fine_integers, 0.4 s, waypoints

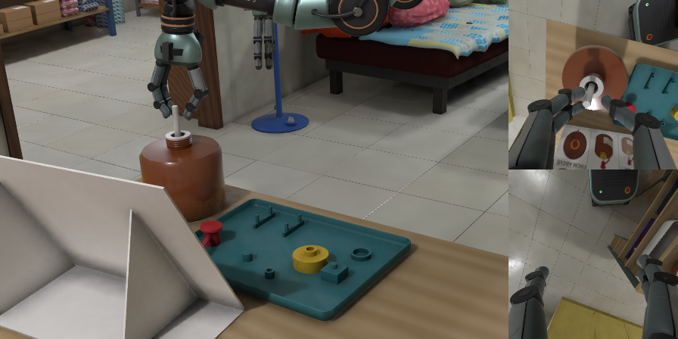R 487 -203 200, 0 0 -100, 0 100 0, 126, tips 0 -75 146, 12 74 147, -12 74 147. L 605 178 198, 10 1 -99, -94 34 -9, 22, tips 0 20 145, 12 -20 147, -12 -19 147. Base. Camera 237 1530 645, 16 -91 -38, -99 -14 -7
48690,-20325,19967,-5,-31394,4,12610,0,-7489,14558,1151,7363,14674,-1152,7363,14674,60454,17807,19842,-17588,24963,-783,2244,0,2015,14541,1151,-1960,14690,-1152,-1918,14677,0,0,0

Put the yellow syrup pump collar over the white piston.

48715,-20360,19942,-5,-31402,4,12610,0,-7487,14560,1151,7360,14675,-1152,7360,14675,60107,18625,23322,-17653,25058,-761,4152,0,3316,14541,1152,-3133,14693,-1152,-3114,14677,-23,18,-13
